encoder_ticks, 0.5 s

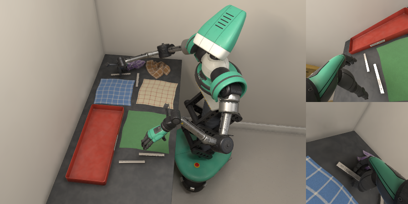R joints 54 41 -42 69 20 -105 105, 554 -451 865, 1 0 -100, -13 -99 0, 24, tips 16 27 124, 24 67 125, 6 67 125, -10 41 66, -21 39 60. L joints 30 46 0 116 45 -96 19, 497 330 1034, 0 0 -100, -100 0 0, 96, tips 15 12 123, 21 -106 124, 4 -106 125, -13 -107 122, -28 -104 102. Torso joints 275. Base. Camera 707 1112 2229, -17 -65 -74, -97 26 0
2659,2517,1565,2829,2279,858,3247,24,16,27,124,24,67,125,6,67,125,-10,41,66,-21,39,60,2394,2575,2045,3373,2564,951,2266,96,15,12,123,21,-106,124,4,-106,125,-13,-107,122,-28,-104,102,275,0,0,2048

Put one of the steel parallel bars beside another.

2660,2517,1564,2828,2278,859,3247,11,15,33,124,24,58,125,6,58,125,-10,41,65,-21,39,60,2395,2575,2044,3373,2564,950,2266,96,15,12,123,21,-106,124,4,-106,125,-13,-107,122,-28,-104,102,275,0,0,2048
